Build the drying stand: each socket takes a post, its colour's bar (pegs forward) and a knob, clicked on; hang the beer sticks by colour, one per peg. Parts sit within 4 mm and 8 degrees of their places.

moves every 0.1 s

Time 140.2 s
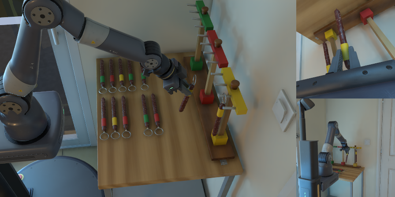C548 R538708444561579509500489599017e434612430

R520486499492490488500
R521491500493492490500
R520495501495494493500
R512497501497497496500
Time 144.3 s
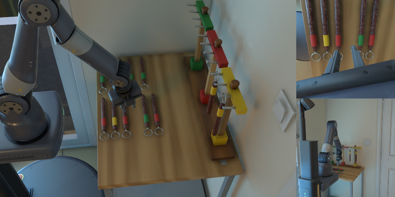C548 R480740450506598520592487537029e431611431

R469517503508514510500
R470518503508514510500
R473519503508514510500
R481521502506511508500
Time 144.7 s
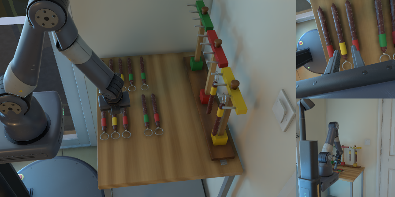C548 R468748451497595531599498516029e436614430

R488521501504507505500
R494513500502504503500
R498503499501501501500
hold
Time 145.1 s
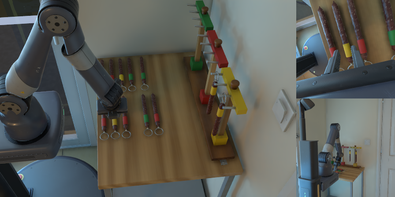C548 R466753452495594534599501511029e442618429

hold
R500510500
R500520500
R500522500
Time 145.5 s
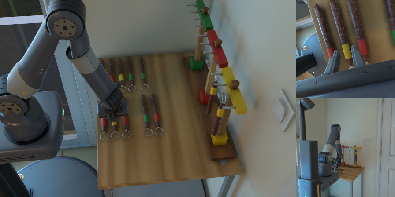C548 R466759452495594534599501511029e447621430

R500518500
R499513500
R500509499
hold
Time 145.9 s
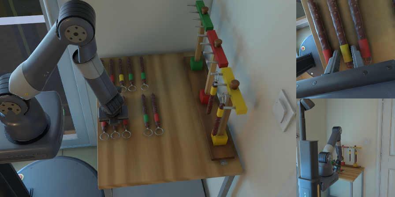C548 R466764452495594534599501511029e453626430

hold
R499500500
R499500500500500500486
hold
hold
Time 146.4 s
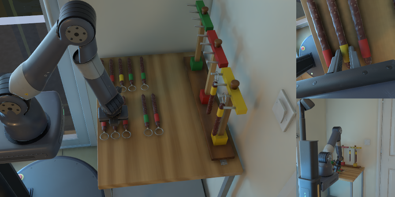C548 R466764452495594534599501511017e453626430

hold
hold
hold
R501485499502497496500
R503471498503494493500
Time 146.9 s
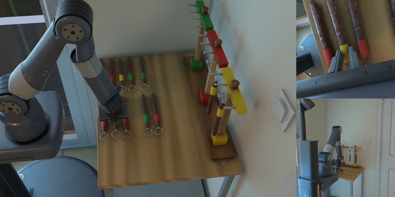C548 R467760452498593536599497514017e451624430

R508467496503492489500
R514471493504490486500
R520476490504489485500
R522479488502489485500
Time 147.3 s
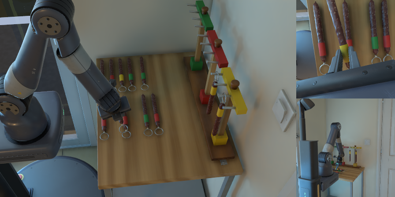C548 R474748448511591541593476528017e440616425

R524481487501489485500
R525482487501489484500
R525483487500490484500
R525484486499490484500
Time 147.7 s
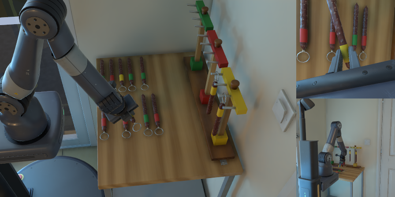C548 R485741443526586544579455542017e435613421

R525484486498491483500
R525484486497491483500
R525485486496491484500
R525485486496492484500
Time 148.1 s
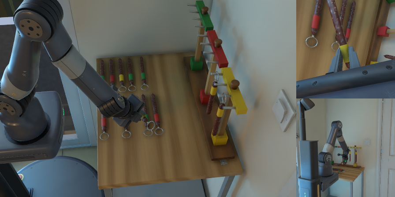C548 R496734436540580544559440554017e433612418

R525485486495492483500
R524485486494492483500
R524485486493493484500
R525485486492494484500
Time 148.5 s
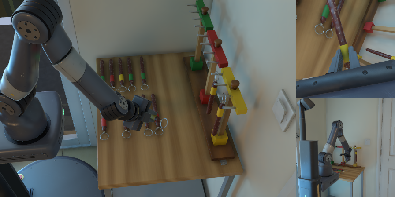C548 R507728430555572542536434566017e433612415

R524485486492494484500
R524485486491494484500
R524485486490495485500
R524485485489496485500
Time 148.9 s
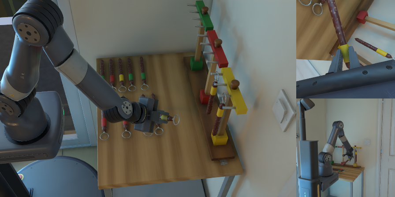C548 R518721424567564538515439578017e434613414

R523485485489496485500
R524485485488496485500
R524485486488497486500
R524484486487497486500
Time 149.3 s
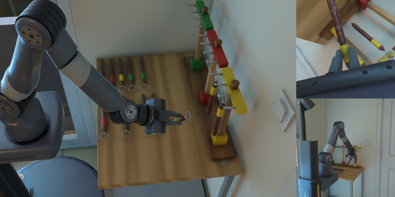C548 R529715417578554531498452588017e435614413

R523485486486498487500
R523485486486499487500
R524485486485499487500
R524486486485499488500
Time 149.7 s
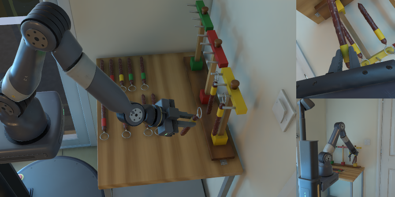C548 R540709411587544522489474596017e438616412

R524487488485500489500
R525488489484501490500
R524491493487501492500
R522494497491501494500
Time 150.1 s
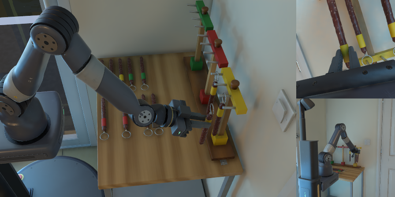C548 R551704407593535513488496599017e442619412

R512497500495500497500
R503499500498500499500
R499499499
hold
